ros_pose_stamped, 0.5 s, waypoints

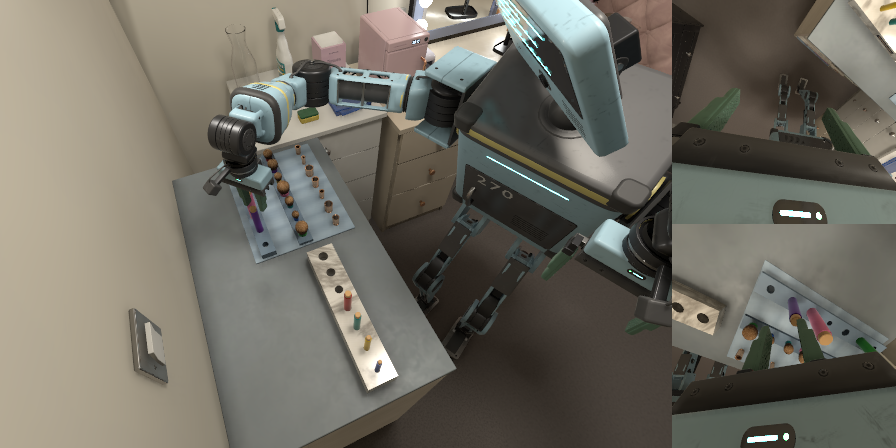R 514 -455 158, 0 0 -100, 33 -94 0, 34. L 362 180 343, 0 0 -100, 0 -100 0, 110. Base. Camera 758 58 818, -41 -40 -82, -69 73 -1
right_pose: {position: {x: 0.5144, y: -0.4555, z: 0.1577}, orientation: {x: -0.986, y: -0.169, z: 0.001, w: 0.002}}
right_gripper: {position: 0.0340}
left_pose: {position: {x: 0.3621, y: 0.1799, z: 0.3429}, orientation: {x: 1.000, y: 0.000, z: -0.001, w: 0.000}}
left_gripper: {position: 0.1100}
base: {forward: 0.0000, left: 0.0000, turn_left: 0.000}

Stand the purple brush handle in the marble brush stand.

right_pose: {position: {x: 0.5141, y: -0.4746, z: 0.1590}, orientation: {x: -0.986, y: -0.169, z: 0.001, w: 0.000}}
left_pose: {position: {x: 0.3620, y: 0.1800, z: 0.3433}, orientation: {x: 1.000, y: 0.000, z: -0.001, w: 0.000}}
base: {forward: -0.0001, left: -0.0001, turn_left: 0.000}
